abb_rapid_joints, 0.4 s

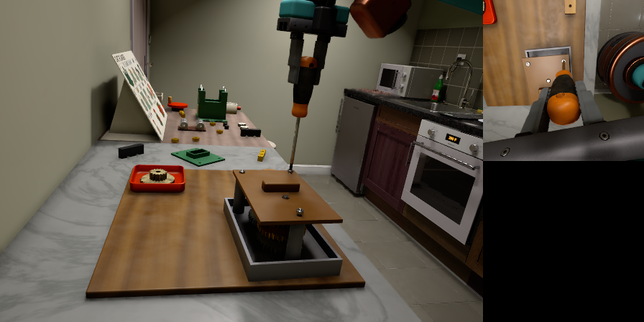R joints 11 6 71 -1 103 -124, 680 -120 291, 1 -2 -100, -92 -39 0, 33. Camera 775 509 334, 0 -95 -32, -100 -4 9
MoveAbsJ [10.7,5.6,71.1,-0.9,102.6,-123.5], vmax, fine, tool0;
g_MoveTo 33.0;

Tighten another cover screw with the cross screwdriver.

MoveAbsJ [10.6,6.0,70.8,-0.9,103.7,-65.2], vmax, fine, tool0;
g_MoveTo 23.4;
